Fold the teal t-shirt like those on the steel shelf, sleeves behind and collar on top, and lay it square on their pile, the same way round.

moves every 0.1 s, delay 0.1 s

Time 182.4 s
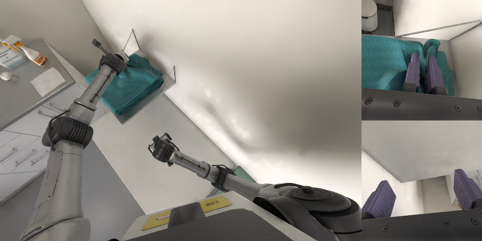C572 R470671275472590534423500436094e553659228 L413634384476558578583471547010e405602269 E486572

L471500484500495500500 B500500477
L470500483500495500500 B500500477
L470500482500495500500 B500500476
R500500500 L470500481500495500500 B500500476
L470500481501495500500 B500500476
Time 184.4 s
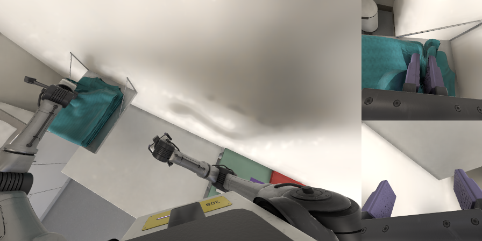C572 R470671275472590533423500436094e553660228 L353634337449558564561472574010e369598227 E486572

L480500477500496500500 B500500479
L481500477500496500500 B500500479
L482501477500496500500 B500500480
L483500478501496500500 B500500481
L484500479501496500500 B500500482
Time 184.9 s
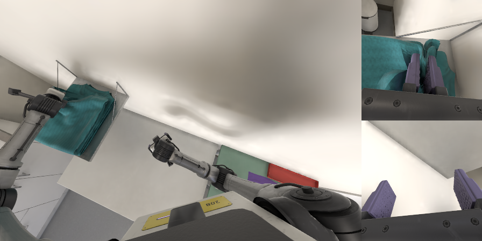C572 R470671275472590533423500436094e553660228 L343634324444558560555472578010e364595216 E486572

L485500480500497500500 B500500483
L486499482500497500500 B500500484
L487500482500497500500 B500500485
L488500483500497500500 B500500486
L490500484500497500500 B500500487
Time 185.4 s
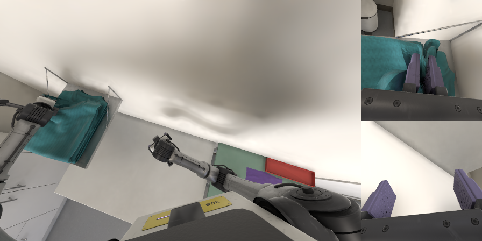C572 R470671275472590534423500436094e553660228 L336634314441557556550471582010e362592207 E486572

L491500486500498500500 B500500488
L491500487500498500500 B500500489
L492500488500498500500 B500500490
L494500490 B500500491
L495500491500499500500 B500500493
